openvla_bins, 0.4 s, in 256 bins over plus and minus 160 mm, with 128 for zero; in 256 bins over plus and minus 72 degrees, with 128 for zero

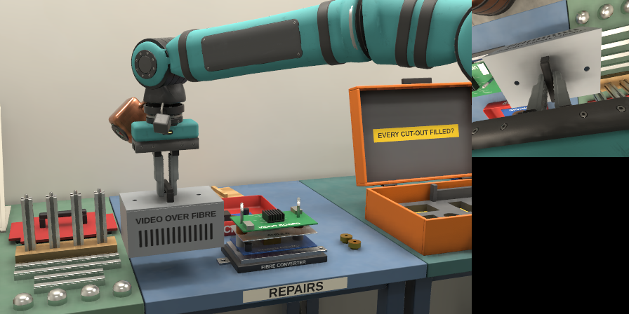R -124 56 1060, 1 97 23, -95 7 -29, 11. Camera 454, 0 -97 -23

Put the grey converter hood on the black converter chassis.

177 82 136 128 128 128 0
